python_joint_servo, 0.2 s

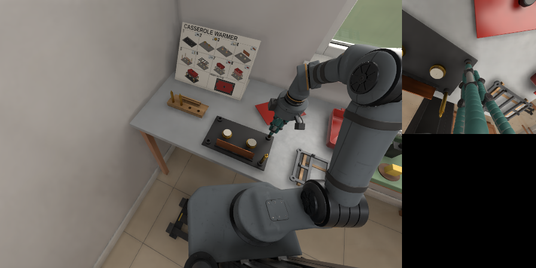R joints 88 -83 25 112 -13 50 -66, 401 -186 879, 0 0 -100, 75 -67 0, 14. Torso joints 698. Base. Head -4 58. Camera 9 164 1518, 53 -4 -85, -7 -100 0
arm.servo_j([1.538, -1.450, 0.434, 1.961, -0.227, 0.867, -1.158])
arm.gripper.move(0.014)
torso.move(0.698)
base.move(0.000, 0.000, 0.000)
head.move(-0.071, 1.013)

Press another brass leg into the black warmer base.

arm.servo_j([1.537, -1.447, 0.430, 1.960, -0.228, 0.874, -1.161])
arm.gripper.move(0.031)
head.move(-0.072, 1.013)
